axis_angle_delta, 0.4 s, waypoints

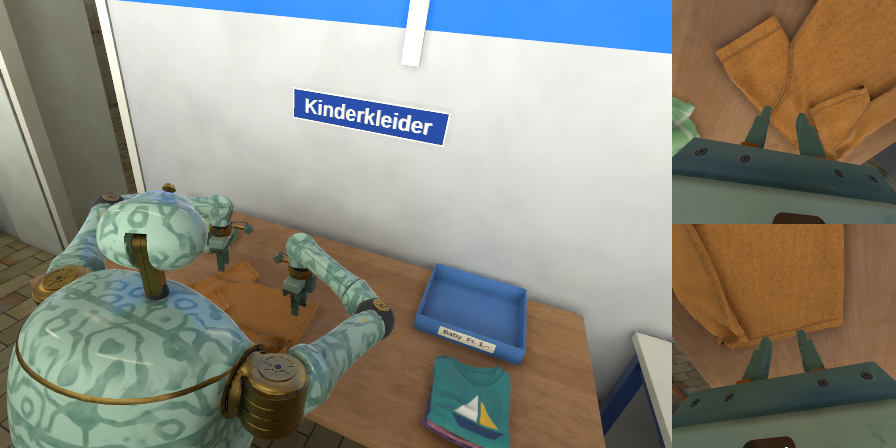R 517 -55 874, -4 0 -100, 100 1 -4, 36. L 572 264 877, -4 0 -100, -93 -38 4, 35. Base. Camera -229 -463 1665, 80 33 -51, 42 -91 6

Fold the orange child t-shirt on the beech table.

right position: 4.1 0.0 -0.3; rotation: 0.12 0.99 0.00 2.5
left position: 4.8 -1.0 -0.4; rotation: -0.01 0.06 -1.00 28.2
base: 0.0 0.0 0.0
